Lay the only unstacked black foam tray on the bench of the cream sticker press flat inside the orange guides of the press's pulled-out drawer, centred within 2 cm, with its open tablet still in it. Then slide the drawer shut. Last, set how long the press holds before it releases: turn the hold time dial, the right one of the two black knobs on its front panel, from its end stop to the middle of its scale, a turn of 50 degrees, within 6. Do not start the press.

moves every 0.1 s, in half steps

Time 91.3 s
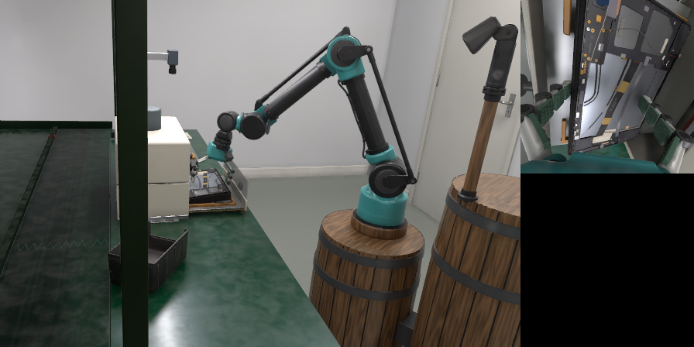C520 R464661650476597492407475472116

R508500502504500493500
R508494502504500488500
R508488502504500484500
R510484503505500482500
R508484502505500482500
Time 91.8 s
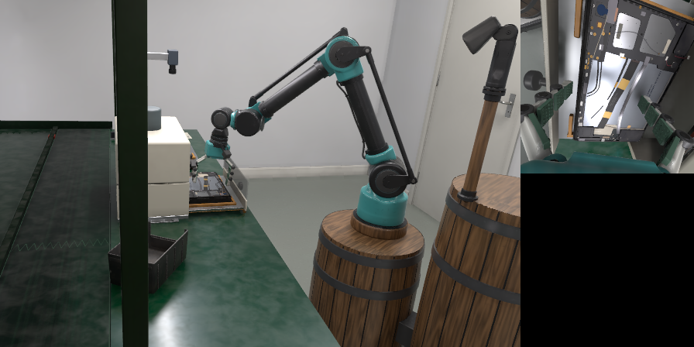C520 R466659651487599496405486471116

R504488500
R503494499502500496500
hold
hold
hold
R502484501
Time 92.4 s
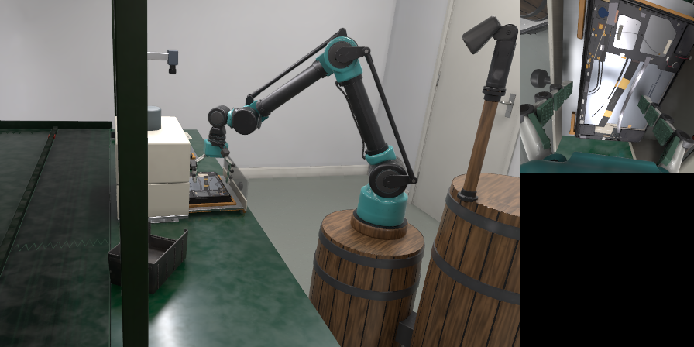C520 R466658651492600498405492471116

R502466501499500502460
R503442499499504502460
R503422499497510501460
R504412500496518503500
R512410504493524505460
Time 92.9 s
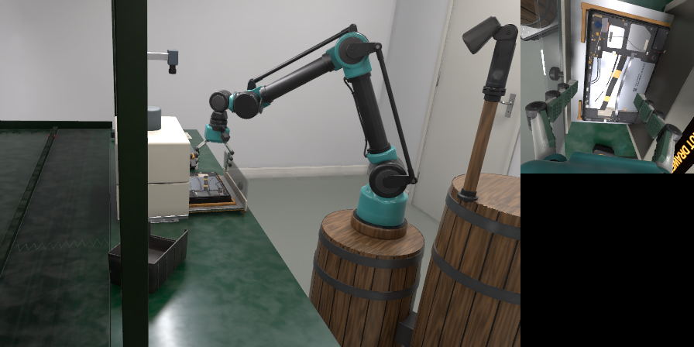C520 R466644651491600497403491476104

R530424507493528505460
R550444512493532505460
R571466519492534507460
R586484525490534506460
R594494527490534506460
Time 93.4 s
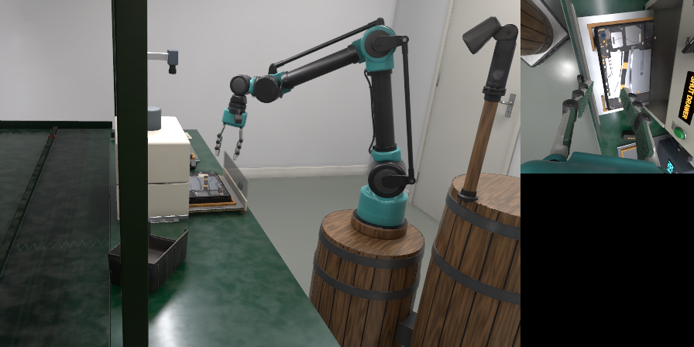C520 R482629655484598492402484510048

R595500525491534504460
R586512522491534504467
R569526518493532505500
R547550513494530503500
R526572507493528501500
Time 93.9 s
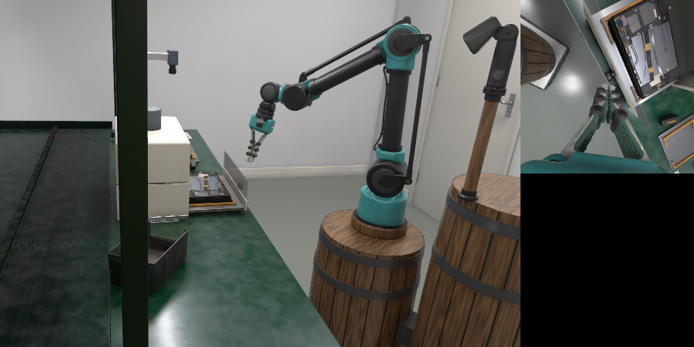C520 R502635661475596490411481541000

R511590501493528501500
R501596498494526503500
R492582498495522504500
R484562496495516504500
R465534489495508504500
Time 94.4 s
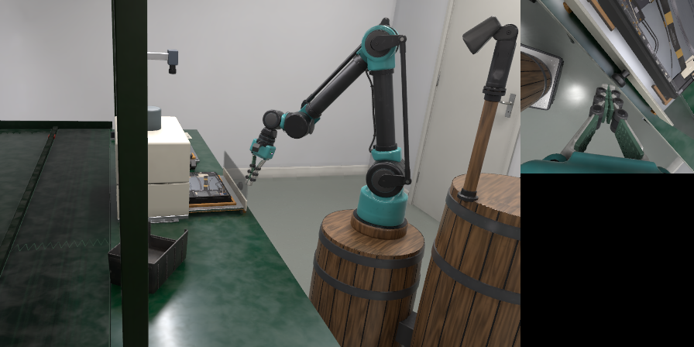C520 R502659661469595491423481561000

R442510481496504507500
R424502474497500510500
R413500473498498512500
R409500471495500513500
R407498470494500515500
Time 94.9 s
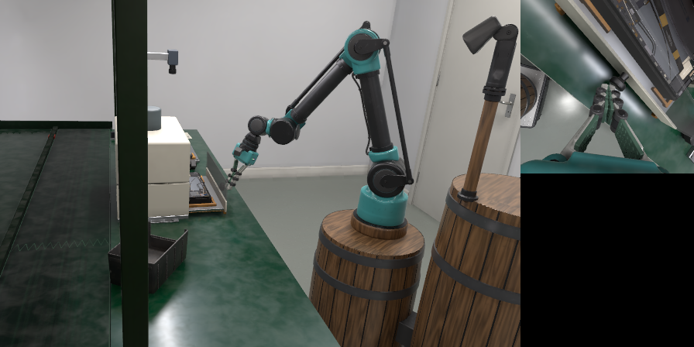C520 R480661654460591488426476563000

R409498471496500516500
R413498473497500514500
R426498477496500512500
R441498483495500509500
R460498486
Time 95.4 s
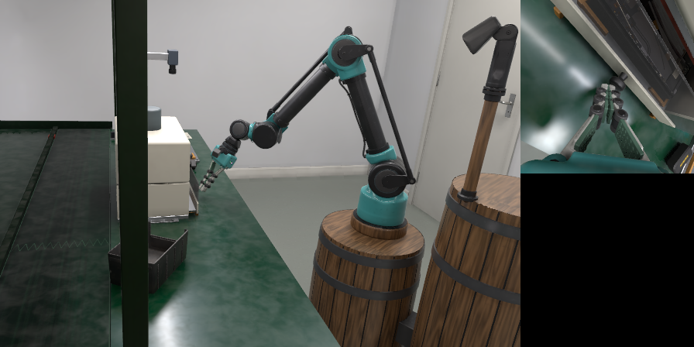C520 R460662648451586485429471564000

R473498491
R485498494
R492498498
hold
hold
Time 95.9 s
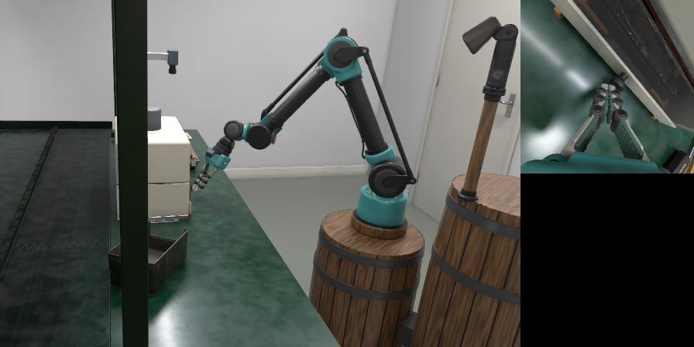C520 R454662646450585484429470564000

R510486503503504506534
R521472504508508511500
R529456497510512514500
R528444485515514519500
R522438471518518521500
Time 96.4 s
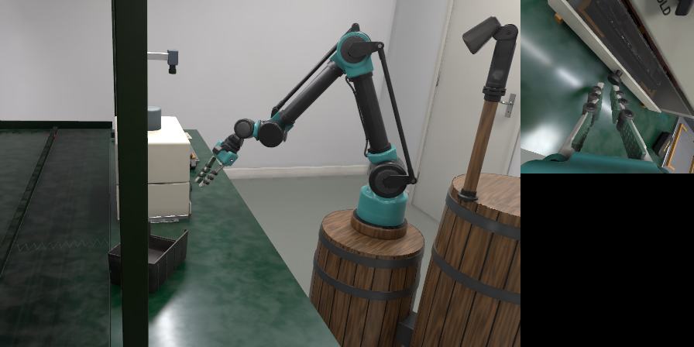C520 R459653645440580496439458567021

R516434461518520521500
R512432455519520524500
R512430452519520524500
R509432453518518523500
R505434455518518523500
